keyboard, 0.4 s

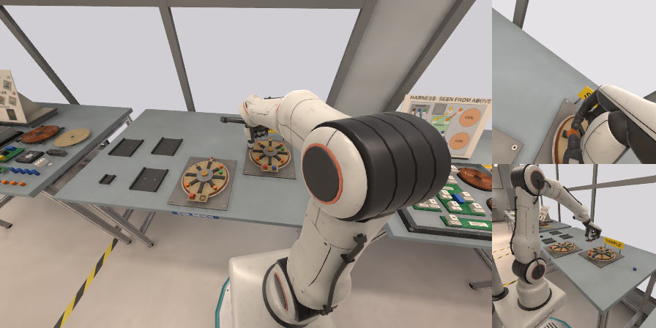R 29 530 631, 0 100 1, 16 -1 99, 1, tips 24 50 154, 27 80 157, 9 64 89, -15 60 80, -31 59 73. Base. Head -8 47. Camera 631, 0 73 68, 100 0 0

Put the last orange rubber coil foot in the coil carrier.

> a101 f15 s29 e5 x1 thumb 1 1 0
